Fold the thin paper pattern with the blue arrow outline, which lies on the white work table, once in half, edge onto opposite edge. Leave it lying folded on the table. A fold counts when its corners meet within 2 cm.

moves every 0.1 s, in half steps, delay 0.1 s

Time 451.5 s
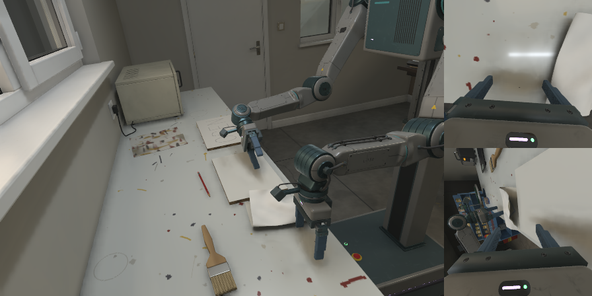C527 R517622462520550416489587549076e590587543 L539638385494599490486509599108e627591423

L511488524493492499500
L511484524490492499500
L510480522490490499500
L509480520487490498500
L508482519487492498500
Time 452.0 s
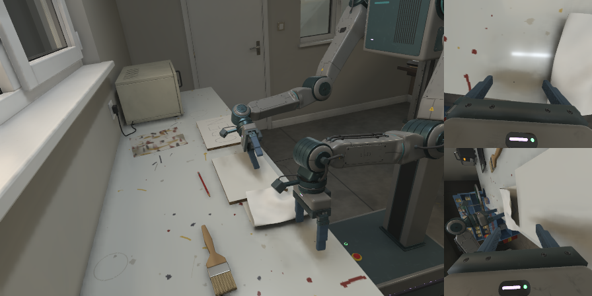C527 R517622462520550416489587549076e590587543 L541635388496599484481515597108e628594426

L507484517487494498500
L506486511492496498500
hold
hold
hold
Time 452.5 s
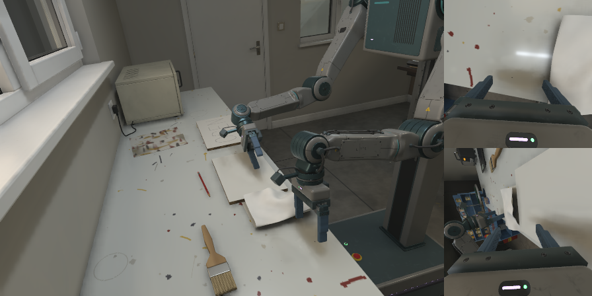C527 R517622462520550416489587549076e590587543 L542633390498598478478521595108e628595430

hold
L500488509492498498500
L499480514484498495500
L497472520477498495500
L497468520472500495500
L498468522468500492500
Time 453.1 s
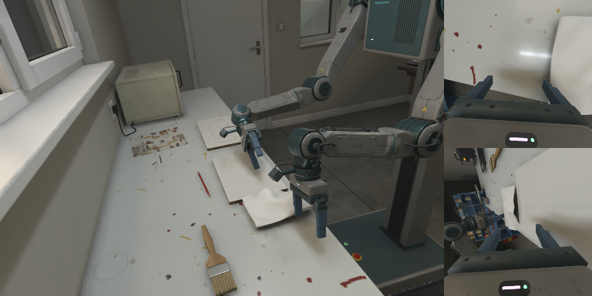C527 R517622462520550416489587549076e590587543 L541631392500595470478529593108e626596435

L498468522466500491500
L496472522466500491500
L496474522467500493500
L496480522474500494500
L499486519480500497500
